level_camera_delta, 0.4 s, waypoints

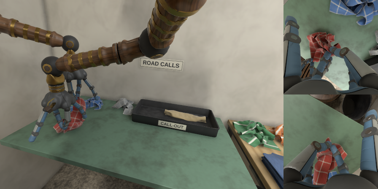R -352 405 573, 0 100 0, -83 0 56, 0, tips 0 -8 179, 128 0 172, 0 10 181, -116 0 177. L -355 324 745, 0 100 0, 4 0 100, 0, tips 0 9 181, 127 0 172, 0 -11 179, -115 0 177. Base. Camera 485, 2 36 93, 100 -6 0

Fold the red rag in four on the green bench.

R499438492499491500501t500512494i501500500m500481488r500500500 L512465506500506500500t500486491i503500497m500516491r500500500 B500500500
